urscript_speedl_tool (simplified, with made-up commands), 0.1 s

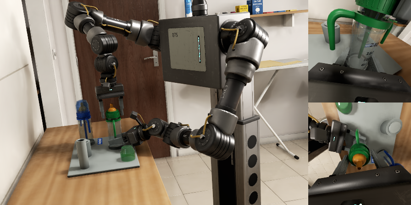R -205 362 1380, 0 100 1, -97 0 -26, 67. L -206 473 1379, -90 26 34, 35 0 94, 57. Camera 517, -2 23 97, 100 9 0

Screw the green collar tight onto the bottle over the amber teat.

right: speedl(in_tool([0.000, 0.000, 0.000, 0.00, 0.00, -1.95]), a=5)
right: rq_move(101)
left: speedl(in_tool([0.000, 0.000, 0.000, 0.00, 0.00, 0.00]), a=5)
left: rq_move(136)
